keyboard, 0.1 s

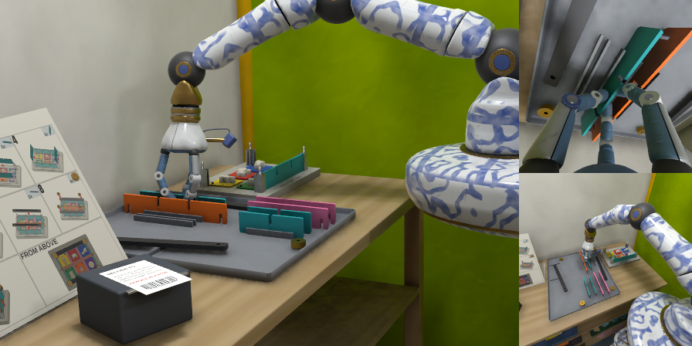R -170 447 1671, -7 98 -16, -45 -18 -88, 14, tips 0 -4 144, 17 12 148, -17 12 147. Base. Camera 1286, -1 24 97, 100 4 0

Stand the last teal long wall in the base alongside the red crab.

> r1 x14 middle 2 -1 0
